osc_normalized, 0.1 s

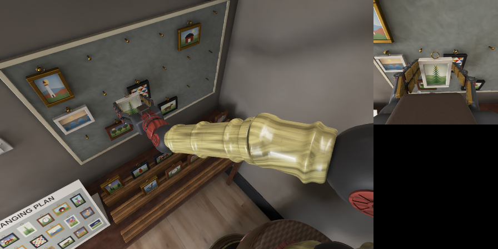R 790 141 527, 96 -2 -26, -1 -100 1, 89. Base. Camera 257 293 1037, 49 -39 -78, -62 -79 1

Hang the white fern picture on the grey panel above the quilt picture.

[0.056, -0.079, 0.108, 0.000, 0.000, 0.000, -0.18, 0.000, 0.000, 0.000]
